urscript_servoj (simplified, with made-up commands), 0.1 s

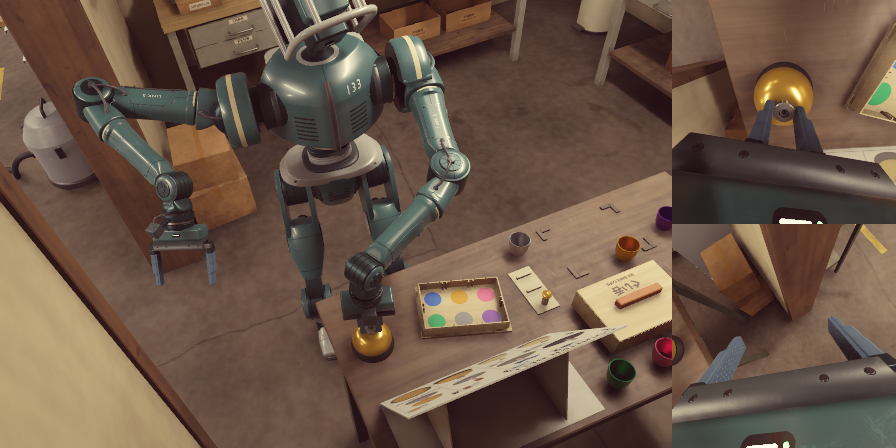R joints 24 111 -35 137 -118 52 68, 381 -406 206, 56 -15 -82, -26 -97 1, 110. L joints 78 0 -88 56 -101 85 -133, 533 -30 76, -1 0 -100, 16 99 0, 27. Torso joints 423. Base. Camera 1180 -122 1145, -67 6 -74, 21 97 -11
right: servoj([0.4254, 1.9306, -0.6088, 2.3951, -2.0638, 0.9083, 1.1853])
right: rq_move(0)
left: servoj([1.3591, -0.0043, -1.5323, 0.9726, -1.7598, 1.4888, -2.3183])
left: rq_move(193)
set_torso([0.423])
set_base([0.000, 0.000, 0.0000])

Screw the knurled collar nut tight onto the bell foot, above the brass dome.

right: servoj([0.4251, 1.9300, -0.6095, 2.3949, -2.0649, 0.9080, 1.1859])
left: servoj([1.3663, -0.0001, -1.5429, 0.9769, -1.7464, 1.4763, -2.8058])
left: rq_move(216)
